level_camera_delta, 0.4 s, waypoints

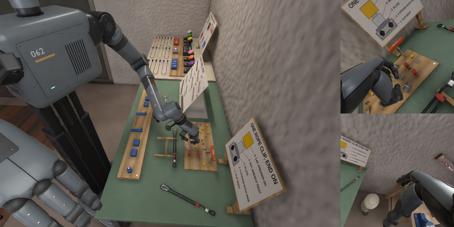R -163 263 106, 0 100 0, 88 0 -47, 96, tips 17 -13 122, 29 106 123, 6 107 125, -18 107 121. L 116 732 565, 0 100 0, -96 1 27, 5, tips 17 -31 108, 25 -61 109, 6 -44 75, -13 -40 67. Base. Camera 794, 1 68 73, 100 -2 0

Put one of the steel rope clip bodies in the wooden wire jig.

R500500500 L499530497500502500501t500500500i500500500m500501500r500500501 B500500500
